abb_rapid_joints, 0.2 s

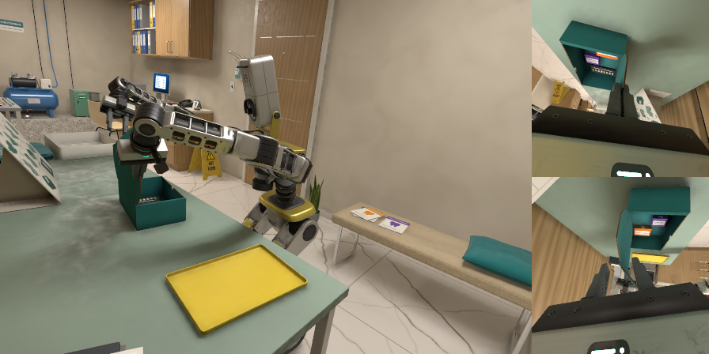R joints 111 39 -84 56 -47 84 -75, 570 -180 257, 19 73 -66, -94 -5 -33, 40. L joints 115 27 -104 44 -39 91 -68, 577 158 196, 2 -59 -81, 100 2 0, 2. Torso joints 229. Base. Camera 748 975 476, -57 -76 -31, -82 57 10
T_ROB_R: MoveAbsJ [111.1,39.2,-84.2,56.0,-47.4,84.5,-75.4], vmax, fine, tool0;
T_ROB_R: g_MoveTo 40.3;
T_ROB_L: MoveAbsJ [114.5,27.2,-104.2,44.4,-38.7,90.7,-67.8], vmax, fine, tool0;
T_ROB_L: g_MoveTo 2.2;
Set_torso [228.7];
Set_base [0.0,0.0,0.0];

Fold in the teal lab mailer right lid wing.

T_ROB_R: MoveAbsJ [112.9,31.1,-87.0,42.6,-48.4,94.7,-73.5], vmax, fine, tool0;
T_ROB_L: MoveAbsJ [114.5,27.1,-104.3,44.3,-38.8,90.8,-67.8], vmax, fine, tool0;
T_ROB_L: g_MoveTo 0.0;
Set_base [-0.1,0.0,0.0];
